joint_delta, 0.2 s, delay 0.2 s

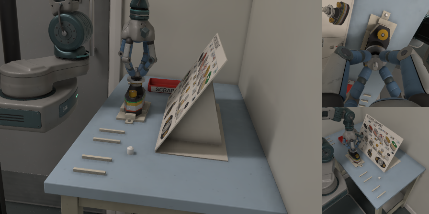R joints -56 58 -20 138 0 62 -154, 363 131 147, 0 0 -100, -89 46 0, 29, tips 0 -24 158, 24 0 158, 0 24 158, -24 0 158. Torso joints 593. Base. Camera 476 -888 430, -2 93 -37, 100 5 7

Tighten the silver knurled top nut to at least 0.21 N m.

R462555522483498495977482t500507498i489500495m500490496r510500496 B500500500
